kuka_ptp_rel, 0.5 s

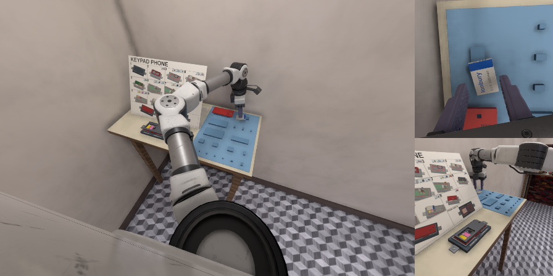R joints -42 96 92 74 74 82 52, 862 3 43, 3 -22 -98, -99 -12 0, 42. Torso joints 566. Camera 244 20 530, 62 17 -77, 27 -96 0

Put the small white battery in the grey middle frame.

PTP_REL {A1 0.07, A2 -1.38, A3 1.37, A4 0.47, A5 1.33, A6 -1.45, A7 -0.21}
